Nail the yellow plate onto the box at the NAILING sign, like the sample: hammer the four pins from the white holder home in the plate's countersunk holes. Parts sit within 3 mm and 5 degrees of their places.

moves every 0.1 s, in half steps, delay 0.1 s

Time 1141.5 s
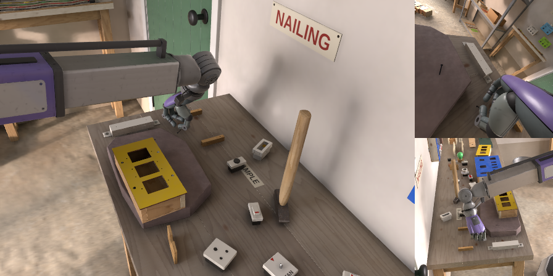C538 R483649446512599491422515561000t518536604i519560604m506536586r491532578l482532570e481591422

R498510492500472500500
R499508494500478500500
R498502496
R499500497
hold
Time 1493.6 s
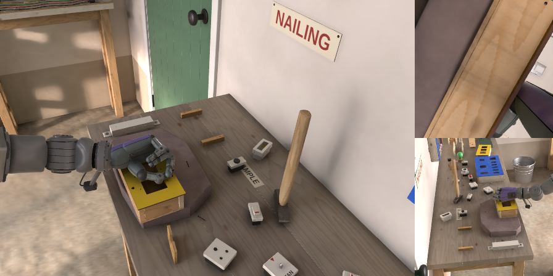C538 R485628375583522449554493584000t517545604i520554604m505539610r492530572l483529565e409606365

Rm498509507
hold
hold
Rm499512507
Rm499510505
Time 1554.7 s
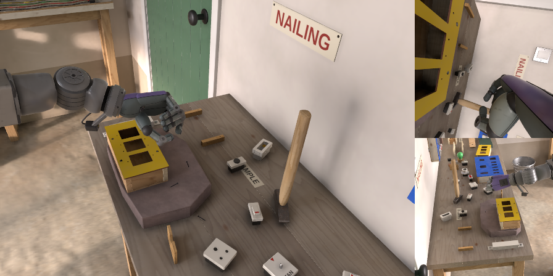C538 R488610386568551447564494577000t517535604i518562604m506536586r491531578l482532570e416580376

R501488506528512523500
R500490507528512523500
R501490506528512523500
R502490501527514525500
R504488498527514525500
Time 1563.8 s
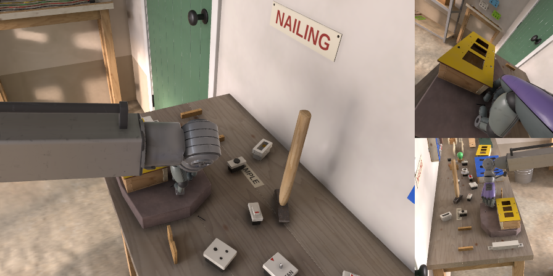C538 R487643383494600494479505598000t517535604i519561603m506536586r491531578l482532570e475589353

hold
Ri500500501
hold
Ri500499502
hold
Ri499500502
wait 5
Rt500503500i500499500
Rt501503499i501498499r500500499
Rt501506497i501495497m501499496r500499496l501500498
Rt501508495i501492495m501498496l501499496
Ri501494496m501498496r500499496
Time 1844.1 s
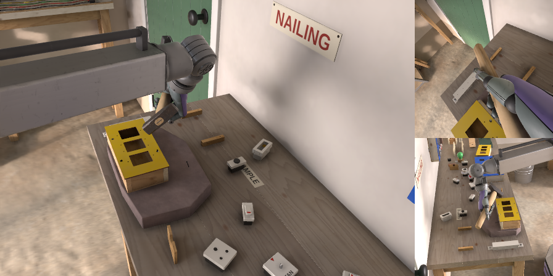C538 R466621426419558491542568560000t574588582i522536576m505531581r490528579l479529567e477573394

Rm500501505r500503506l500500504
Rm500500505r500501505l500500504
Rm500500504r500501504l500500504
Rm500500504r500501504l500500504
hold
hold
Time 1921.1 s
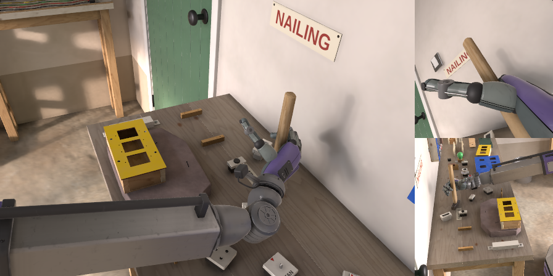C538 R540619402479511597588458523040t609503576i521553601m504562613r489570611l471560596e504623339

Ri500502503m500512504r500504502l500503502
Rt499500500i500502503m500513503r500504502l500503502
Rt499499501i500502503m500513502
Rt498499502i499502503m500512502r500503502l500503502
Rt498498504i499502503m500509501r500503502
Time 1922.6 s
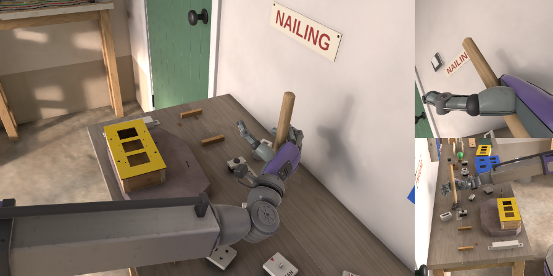C538 R539619402479511597588458523069t598497588i521563614m504598623r488589619l468571603e504623339

Ri500504502r500504500l498502501
Rr499505500l498503500
Ri500503502r499505500l498503500
Ri500494501l500496501
Ri500497501r500503500l500497501
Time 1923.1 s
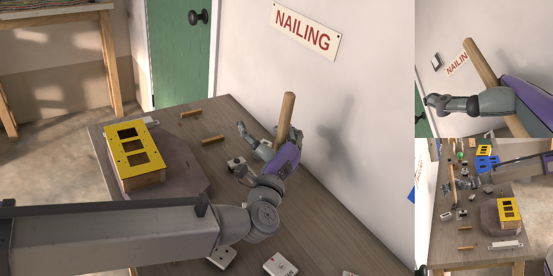C538 R539619402479511597588458523072t597497589i521569617m504599623r487596619l465575604e504623339

Ri499503502l498502500
Ri500510502l497506500
Ri500510502l497505500
Ri500508501l498503500
Ri500505501l499503500
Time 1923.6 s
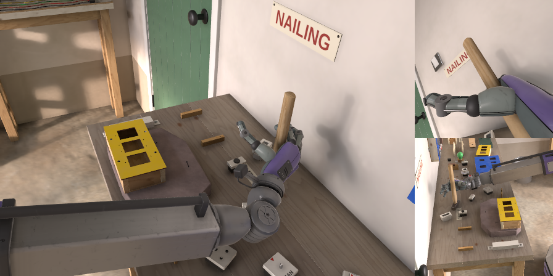C538 R539619402479511597588458523075t597497589i521574620m504599623r487599619l462577605e504623339

Ri500504501l499503500
Ri500503501l499502500
Ri500503501l499502500
Ri500504501l499502500
Ri500504500l499502500
Ri500505500l499502500
Ri500505500l499502500
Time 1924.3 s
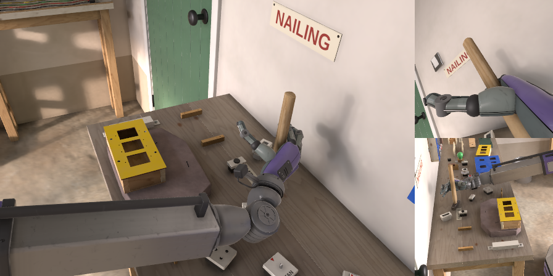C538 R539619402479511597588458523079t597497589i521583622m504599623r487599619l460582605e504623339

Ri500502500l500502500
Ri500503500l500503499
Ri500503500l500503499
Rl500503499
Ri500503500l501501500
Ri500503500
Ri500503500l501500500
Ri500505499l501501500
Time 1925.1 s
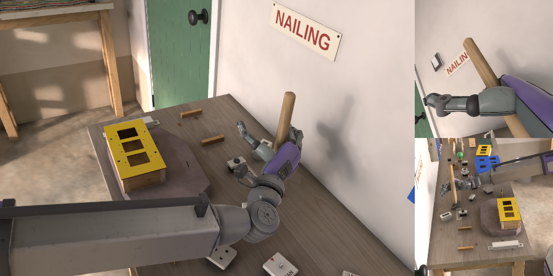C538 R539619402479511597588458523084t597497589i521592622m504599623r487599619l460587604e504623339

Ri500505499
hold
Rl501501500
Rl501501500
Rl501501500
Rl501502499
R501496496l501502499
R502496494
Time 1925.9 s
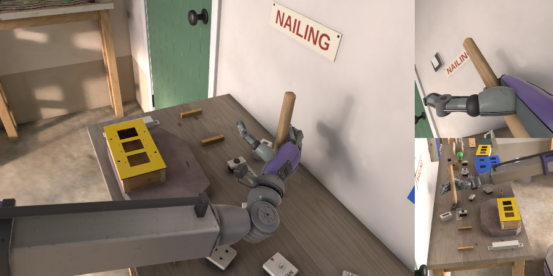C538 R539619402479511597588458523087t597497589i521598621m504599623r487599619l462589604e504623339

R504498491l501499500
R504498491l502499501
R502498489l502498501
R501496491l501499500
Rl501502499
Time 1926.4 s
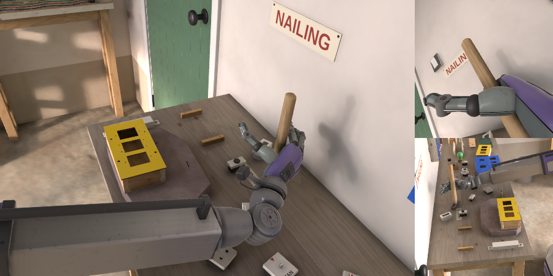C538 R540619401479511597588458523087t597497589i521598621m504599623r487599619l464590604e505623338

R501498496l501501500
R499498497l501499500
Rl501499500
Rl501501500
Rl501499500
Rl501499500
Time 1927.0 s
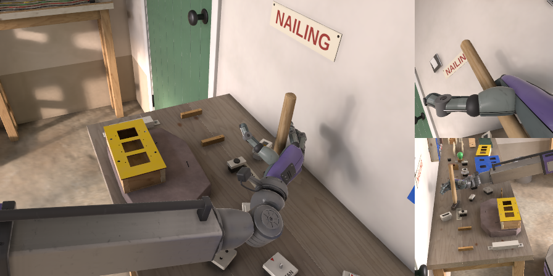C538 R541619400479511597588458523087t597497589i521598621m504599623r487599619l466590603e505623337

R500494493l501501500
R504488483l501499500
R509480472l501500500
R513474463l501501500
R514468454l501500500
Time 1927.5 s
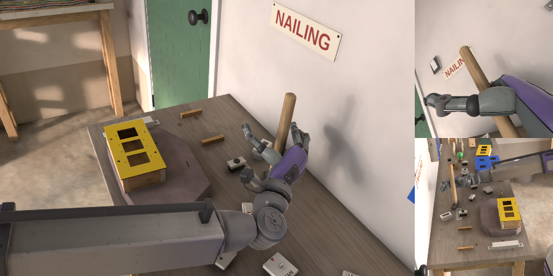C538 R542617397479511597588458523087t597497589i521598621m504599623r487599619l467589604e506621335

R515464448l501500500
R515458441l501501500
R517448430l501501500
R499446425497500498500l500501500
R469448431491500499500l500502499
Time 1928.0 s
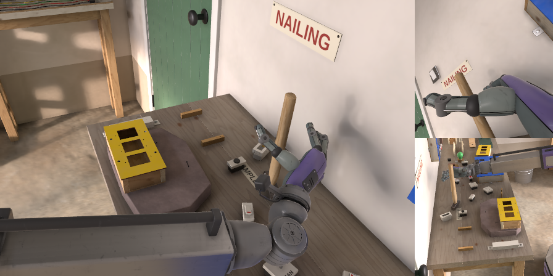C538 R546607382480511597588458523087t597497589i521598621m504599623r487599619l468590604e509613323

R433454446484502499500
R405464459479504498500l500502499
R392472475473504497500l500501500
R397480485469502496500l500499500
R412482495464502496500l500499500
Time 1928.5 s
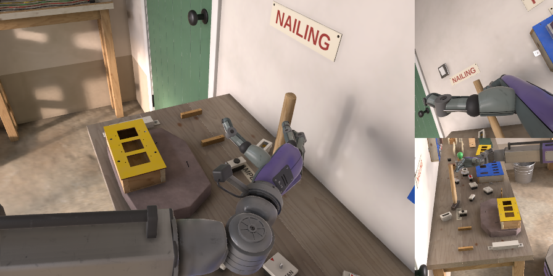C538 R527599371483528594588461528087t597497589i521598621m504599623r487599619l468593603e491598312

R431488503463504495500l500501500
R445494511462504496500l500499500
R457498515462504496500l500499500
R462498518459504497500l500502499
R464498519459504497500l500499500
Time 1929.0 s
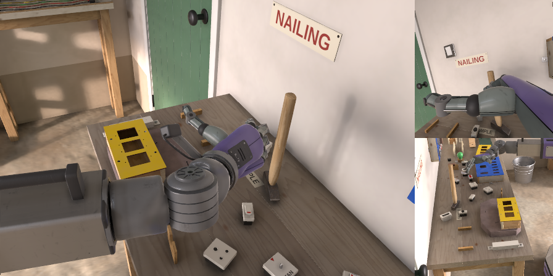C538 R512598373487557581588469536087t597497589i521598621m504599623r487599619l468591603e472583314

R464500519460504495500
R464500519460504495500l500499501
R465502520460504495500l500498501
R465502520460506495500l501500500
R467502521460506495500l500503498
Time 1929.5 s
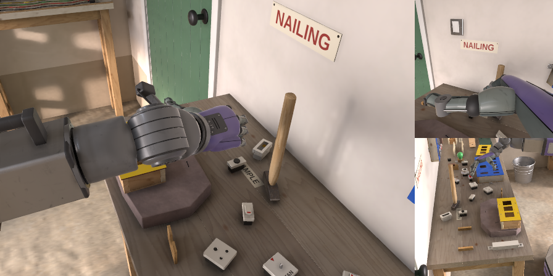C538 R503600377492582557589480541087t597497589i521598621m504599623r487599619l468590604e462571325

R466504523457506496500l500502499
R467504524457504496500l499500500
R470504523459504497500l500497501
R471504522460504495500l500498501
R470506523459504497500
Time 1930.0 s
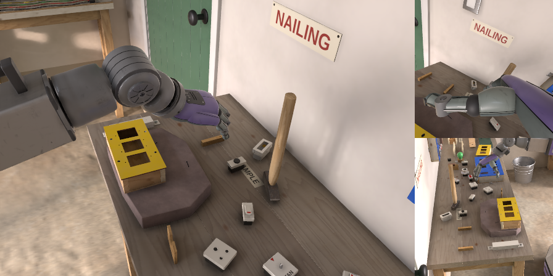C538 R496602382497597526590492542087t597497589i521598621m504599623r487599619l468591603e453562340

R471506522463504497500
R476504518469504496500l500501500
R485502509481502497500
R493500503491502499500l500502499
R498500499497500501500l500503499
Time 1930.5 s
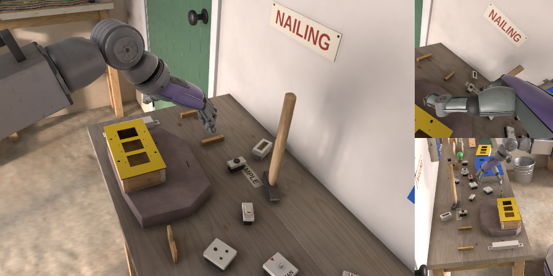C538 R490603386500600501592499540087t597497589i521598621m504599623r487599619l468591603e446559356

Rl500502499
R499498497
Rl500501499
Rl500499500
hold
R501500496l501497501
hold
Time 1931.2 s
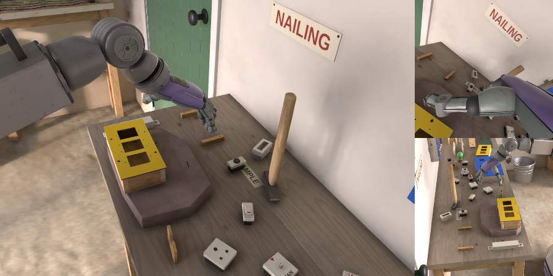C538 R490603386500600500592500540087t597497589i521598621m504599623r487599619l468593602e446558357

hold
Rl500498501
hold
R498496499l500499500
R498488499l500501500e500490500
R499474497e500476500
R499458497l500501500e500460500
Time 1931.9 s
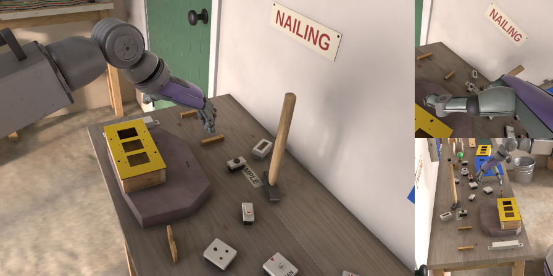C538 R490603386500600500592500540087t597497589i521598621m504599623r487599619l468590603e446558356

R499444497l500502499e502448501
R499436497l500502499e502440501
R499442497e502444501
R499448497l500499500e502450501
R501452498e502454501
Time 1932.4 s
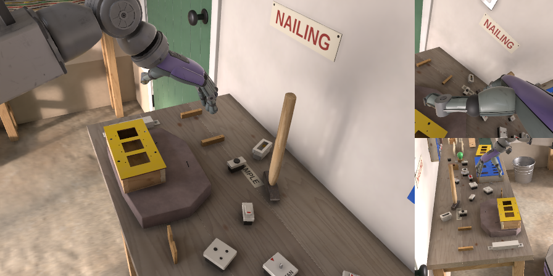C538 R490590386500600500592500540087t597497589i521598621m504599623r487599619l468593603e446545356

R501460498e500460500
R499474497l500498501e500474500
hold
hold
Rl500501500
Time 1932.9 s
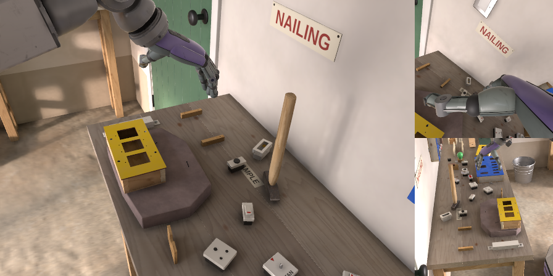C538 R490582386500600500592500540087t597497589i521598621m504599623r487599619l468590603e446537356

hold
Rl500502499
Ri500501500l500502499
Rt494494505i500506498m500502499r500501500
Rt474481516i500516493m500512496r500507498l500504499
Rt447472519i500527484m500522489r500515494l500512494
Rt429474510i500524483m500528483r500524487l500520487
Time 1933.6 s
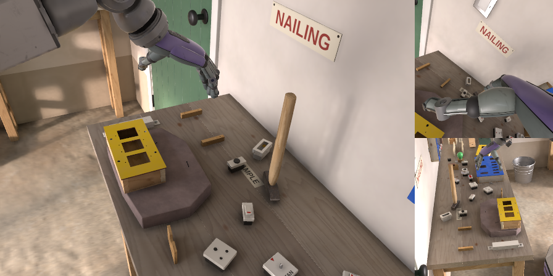C538 R490582386500600500592500540093t589489596i521604619m504602622r487601619l468593602e446537356

Rt444484501i500516486m500519487r500524484l500525478
Rt470495497
Rt491499497i500504495m500505495l501510489
Rt497499499r500505496l500504494
R498498499t498501498i500496503m500498502r500499501l502498503
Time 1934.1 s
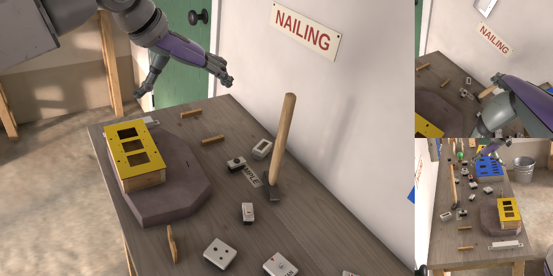C538 R490582386500600500592500540093t517463607i521629600m504629605r487629602l468621580e446537356

R492504502t498505502i500491508m500493507r500494505l502494507
R481514507t499509504i500488510m500489509r500490509l503491510
R463530516t500509508i500489509m500489509r500489509l501496504
R445544526t500511508i500495504m500495504r500496504l501497503
R432556534t500504505i500496503m500496504r500496503l500498502
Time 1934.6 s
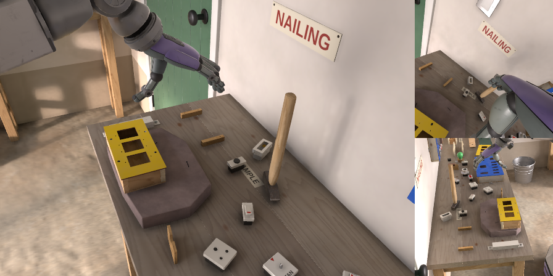C538 R487585388500600500592500540093t515470610i521619609m504621613r487622609l471615588e443540358

R426562535t500504502m500498501r500497502
R424564536m500498501r500497502l500498502
R425562534t500502500
R429558535i500498501m500498501
R436554532i501500500m499500500
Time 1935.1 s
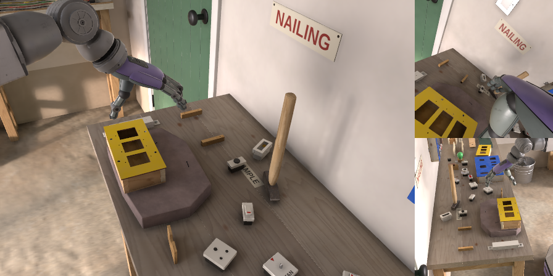C538 R469601397500600500592500540093t515478616i521615612m504617616r487617612l471612590e427553364

R454538522i500501500
R470524514m500501500
R485510505
hold
hold
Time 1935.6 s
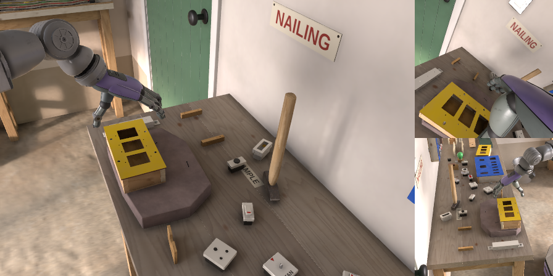C538 R458610403500600500592500540093t515478616i521616612m504617616r487617612l471612590e418560368

hold
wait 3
R499512497
R501528496
R502550497
R502564497
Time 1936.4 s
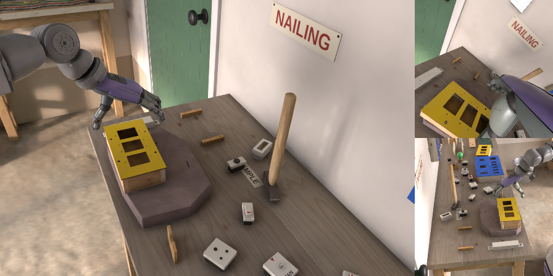C538 R458613403500600500592500540093t515478616i521616612m504617616r487617612l471612590e418562368

R499568497
R499560497
R499550497
R499542497
R499532497
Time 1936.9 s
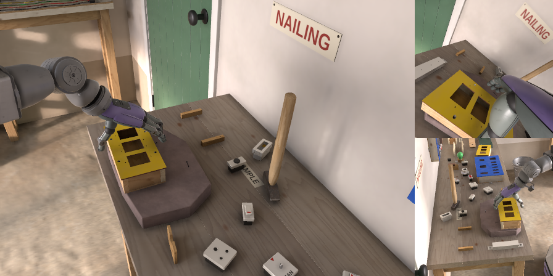C538 R459628402500600500592500540093t515478616i521616612m504617616r487617612l471612590e419575368

R499526497
R499514497
hold
hold
R501498498t500502500i500496502m500498501r500498501l500498501
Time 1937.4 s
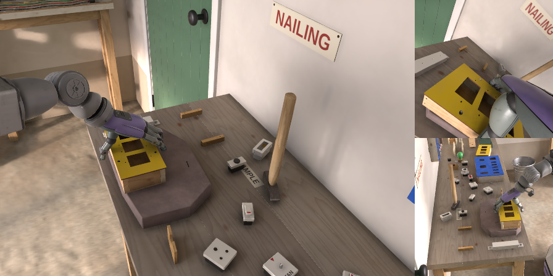C538 R458634402500600500592500540093t515478616i521616612m504617616r487617612l471612590e419580368

Rt500505502i500493504m500494503r500495503l500495504
Rr500495503
Rt500504502i500495503m500495503r500496503l500495504
Ri501500500m500496503r500496503l500495504
Ri500501499m500496503r500496503l500495503
Rt500502501m500496503r500494503l500496503
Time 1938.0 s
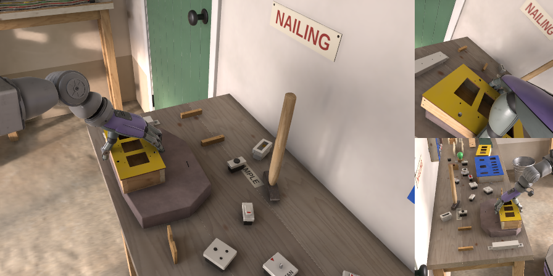C538 R459634402500600500592500540093t515484618i521610616m504610620r488611616l471605596e419579368

Rt500503502m500495502r500498501l501496502
Rt500504502m500494501l500498501
Rm500494500l500498501
Rt500499500m500495500l500500501
Rm500495500l500501500
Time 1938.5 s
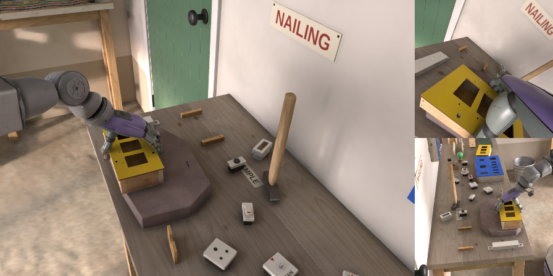C538 R459634402500600500591500540093t515487620i521611615m504602623r487609618l472600599e419579368

Rm500495500l500504498
Rm500499500
Rt500515503i500495502m500498500r500496502l500499500
Rt500529504i500489504m500495501r500494502
Rt501538503i500485505m500490501r500492503l500498501
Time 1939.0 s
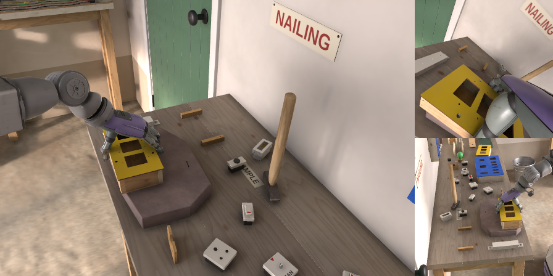C538 R459634402500600500592500540093t515486620i521610615m504598623r487608618l471603597e419579368

Rt500533502i500488503m500488501r500490503l500502499
Rt500536501i500485504m500483499r501491503
hold
Rt499536501
Rm501484500l500499501
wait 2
Rt498535501l500498501
hold
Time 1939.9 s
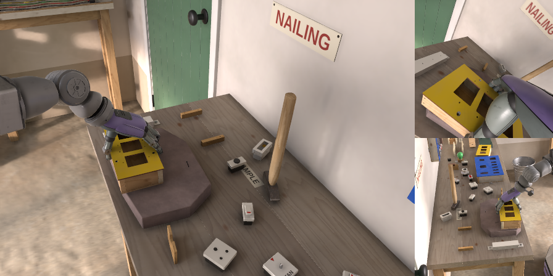C538 R459633402499600500591501541093t516492622i521605617m504598623r487607619l471601599e419579368

hold
Rl500501499
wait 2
R496500495
R492500495
R485502490t497535501l500501500
R481502490
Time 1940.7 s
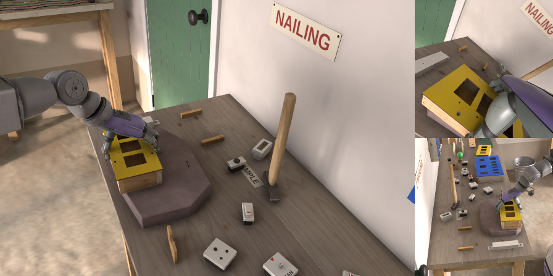C538 R458633402499600500591501540093t516492622i521605617m504598623r487607619l471602598e419579368

R479500488
R483500489t496534501r501491503l500499501
R488502492
Rm501483500l500498501
hold
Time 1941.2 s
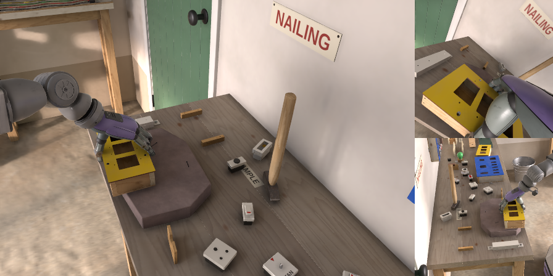C538 R454633400500600500592500540093t516492622i521605617m504598623r488608619l471602598e415579366

hold
R499498497l500501499
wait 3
Rt497520502i500491503m500490501r500494502
Rt499503500i500499500m500498500r500499500
Rt500499500i500500499m500501500r500501500
Ri500500499l500501499
Rt500499500r500501500l500502499
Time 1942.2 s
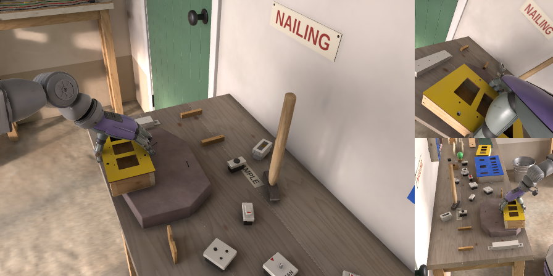C538 R454633400500600500592500540093t516491622i521607616m504601622r487610618l471602598e415579366

Rt499499500i500501500m501500500r500502499l500502499
Rt499496499i500504498m500503500r500502498l500504497
Rt499492496i500510494m500511498r501500498l500508494
Rt501488493i500514491m500515494r501507493l500509493
Rt501491495i500510493m500513493r500506495l500507494
Rt498496497i500504497m500507495r500504497l500504496
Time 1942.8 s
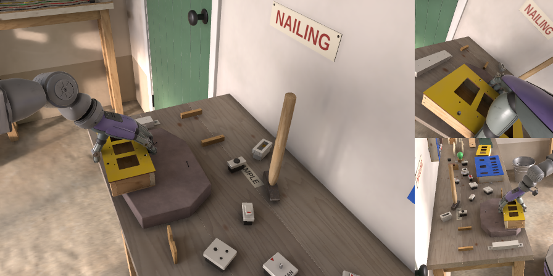C538 R454633400500600500592500540093t516482618i521617610m504611620r488613615l471611592e415579366

Rt498500499m500502498l500501499
Rt499501500i500498502r500499501l500499501
Ri500498502l501498502
Ri500497502
Ri500497502l500499501
Ri500497502
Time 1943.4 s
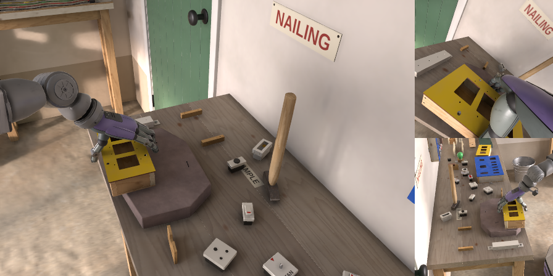C538 R454633400500600500592500540093t514479616i521618609m504617616r488617612l472612590e415579366

Ri500497502
hold
Ri500499501
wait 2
R499488497
R499476497
R500456500500498500500
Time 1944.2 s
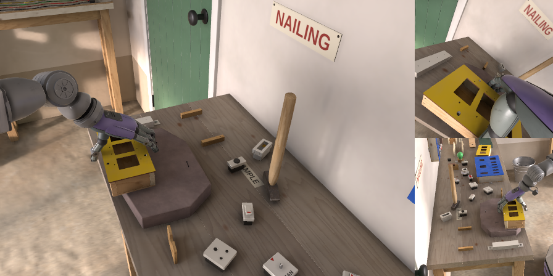C538 R454632400500600500592500540093t514479616i521615612m504617616r488617612l471612590e415579366

R502442501500494500500
R509442508500482500500
R516454515500470500500
R520468520500462500500
R522474521500458500500
